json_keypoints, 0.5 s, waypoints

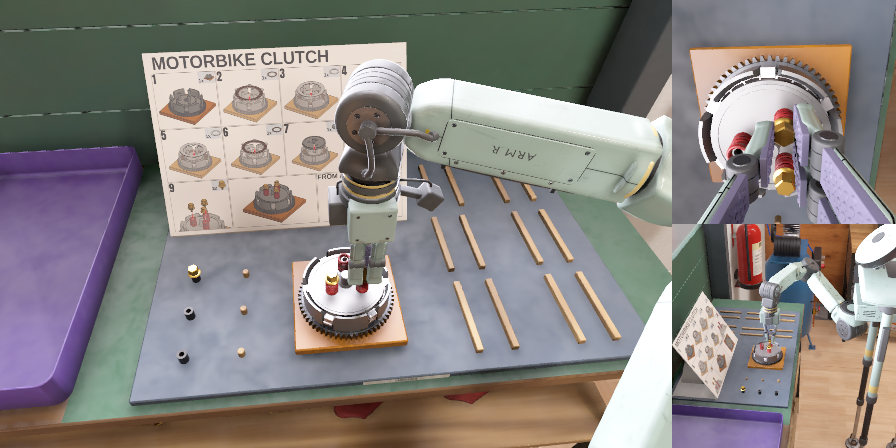R 595 105 117, 0 0 -100, -100 3 0, 13. Camera 225 178 590, 69 -7 -72, -9 -100 0
{"arm": {"points": [595.3, 105.4, 236.9, 612.0, 104.9, 116.9, 579.0, 105.7, 116.8]}}

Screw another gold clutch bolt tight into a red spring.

{"arm": {"points": [595.4, 105.7, 237.0, 619.6, 105.1, 117.1, 571.7, 106.3, 117.0]}}
